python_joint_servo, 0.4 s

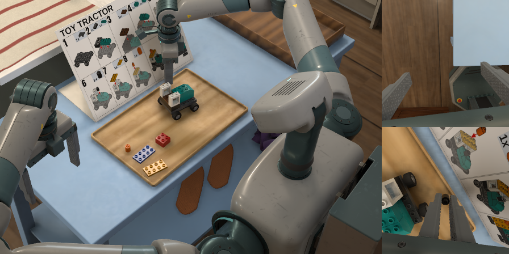R joints 105 46 -115 89 -79 76 -4, 659 -346 46, 0 0 -100, 69 -73 0, 14. L joints 111 49 -87 113 -69 102 -113, 518 251 248, 0 0 -100, 0 -100 0, 128. Torso joints 580. Camera -217 749 1358, 39 -55 -74, -79 -61 3
right.servo_j([1.832, 0.807, -2.014, 1.557, -1.386, 1.321, -0.070])
right.gripper.move(0.014)
left.servo_j([1.941, 0.850, -1.514, 1.971, -1.211, 1.778, -1.976])
left.gripper.move(0.128)
torso.move(0.580)

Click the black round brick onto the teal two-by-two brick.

right.servo_j([1.973, 0.855, -2.004, 1.755, -1.337, 1.407, 0.067])
right.gripper.move(0.000)
